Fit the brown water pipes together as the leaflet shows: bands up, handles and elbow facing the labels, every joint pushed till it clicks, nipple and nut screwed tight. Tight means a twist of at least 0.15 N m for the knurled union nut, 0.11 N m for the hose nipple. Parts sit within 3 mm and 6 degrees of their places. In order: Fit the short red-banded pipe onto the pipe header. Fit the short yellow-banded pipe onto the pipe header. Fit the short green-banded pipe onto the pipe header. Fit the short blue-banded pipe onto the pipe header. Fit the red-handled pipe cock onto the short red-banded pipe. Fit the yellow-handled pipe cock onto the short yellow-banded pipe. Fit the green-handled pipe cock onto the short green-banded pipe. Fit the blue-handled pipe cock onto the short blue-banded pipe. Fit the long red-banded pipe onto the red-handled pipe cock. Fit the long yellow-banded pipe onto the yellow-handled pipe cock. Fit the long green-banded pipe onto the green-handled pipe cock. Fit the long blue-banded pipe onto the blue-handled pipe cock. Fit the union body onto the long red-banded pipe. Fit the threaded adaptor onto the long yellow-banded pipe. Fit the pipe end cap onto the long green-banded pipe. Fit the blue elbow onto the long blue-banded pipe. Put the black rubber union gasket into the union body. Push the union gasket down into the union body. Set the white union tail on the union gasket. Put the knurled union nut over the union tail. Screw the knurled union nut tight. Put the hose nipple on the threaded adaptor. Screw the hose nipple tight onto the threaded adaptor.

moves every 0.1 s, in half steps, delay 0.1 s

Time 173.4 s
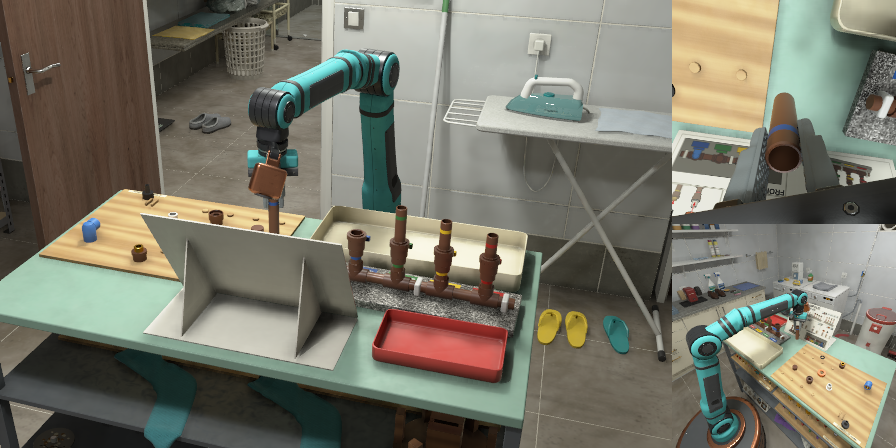C527 R473690644500600500600500510024

R633440460
R633442462
R633442462
R629450462
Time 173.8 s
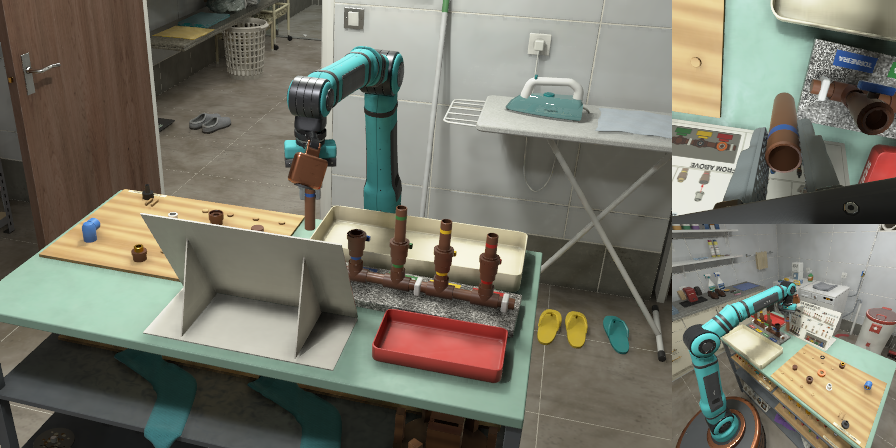C527 R494681637500600500600500510024

R621458464
R596480472
R567498481
R537506492
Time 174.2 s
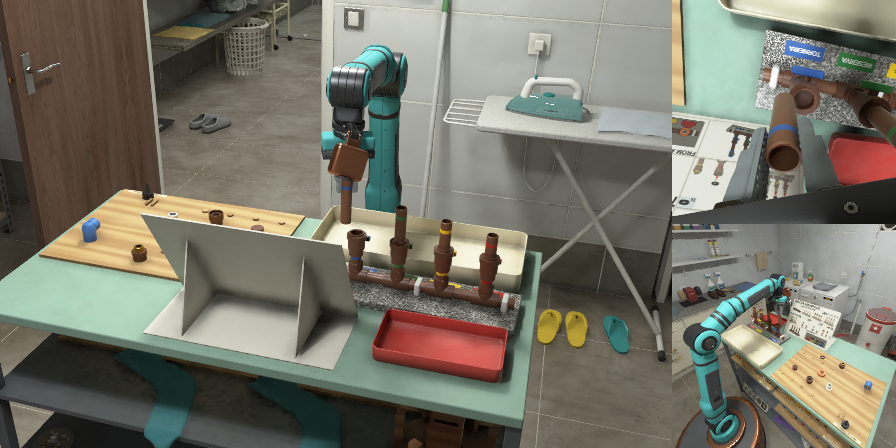C527 R512675631500600500600500510024

hold
R505500502
hold
hold
